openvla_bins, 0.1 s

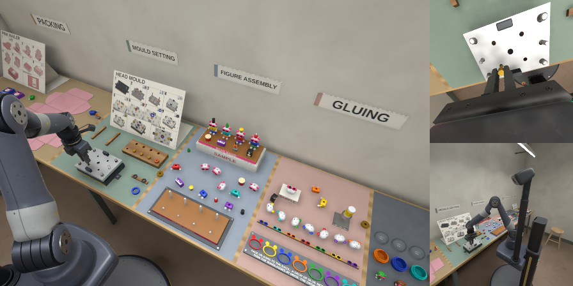R -570 72 1074, 0 67 74, 89 34 -31, 13. Base. Camera 1736, 0 -67 -74

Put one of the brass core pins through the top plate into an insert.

128 129 129 128 128 128 0 128 128 128
